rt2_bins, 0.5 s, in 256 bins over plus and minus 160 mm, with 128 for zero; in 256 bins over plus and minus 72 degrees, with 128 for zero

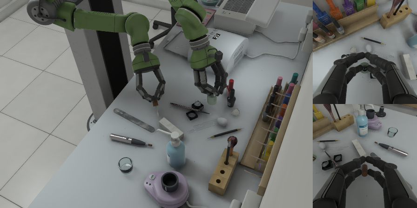R 329 -296 821, 52 -56 -64, -74 -68 0, 0, tips 19 -4 146, 18 9 146, -18 13 147, -18 -15 147. L 511 -211 848, 46 -26 -85, -50 -87 0, 0, tips 19 6 146, 18 -7 146, -18 -12 147, -18 12 147. Camera 745 -928 1619, -37 56 -74, 88 47 -8

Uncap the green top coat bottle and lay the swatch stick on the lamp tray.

0 122 135 108 128 128 128 255 128 128 128 128 128 128 128 128 128 128 128 128 129 128 104 128 128 128 255 128 128 128 128 128 128 128 128 128 128 128 128
